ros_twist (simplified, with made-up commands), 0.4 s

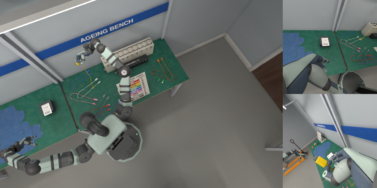R 516 -219 1425, -44 84 -31, 87 32 -37, 0, tips 14 29 91, 16 43 92, 5 38 53, -8 37 47. L 450 420 1146, -54 -60 -59, -81 18 55, 60, tips 12 11 103, 13 -88 104, 5 -37 62, -8 -34 55. Base. Camera -178 -81 2523, 18 -24 -95, -75 -66 2

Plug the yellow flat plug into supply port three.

right_twist: {linear: {x: 0.000, y: 0.000, z: 0.000}, angular: {x: 0.00, y: 0.00, z: 0.00}}
right_gripper: {position: 0.000}
right_thumb: {thumb_x: 0.000, thumb_y: 0.000, thumb_z: 0.000}
right_index: {index_x: 0.000, index_y: 0.000, index_z: 0.000}
right_middle: {middle_x: 0.000, middle_y: 0.000, middle_z: 0.000}
right_ring: {ring_x: 0.000, ring_y: 0.000, ring_z: 0.000}
left_twist: {linear: {x: 0.000, y: 0.000, z: 0.000}, angular: {x: 0.00, y: 0.00, z: 0.00}}
left_gripper: {position: 0.060}
left_thumb: {thumb_x: 0.000, thumb_y: 0.000, thumb_z: 0.000}
left_index: {index_x: 0.000, index_y: 0.000, index_z: 0.000}
left_middle: {middle_x: 0.000, middle_y: 0.000, middle_z: 0.000}
left_ring: {ring_x: 0.000, ring_y: 0.000, ring_z: 0.000}
cmd_vel: {linear: {x: 0.000, y: 0.000}, angular: {z: 0.000}}
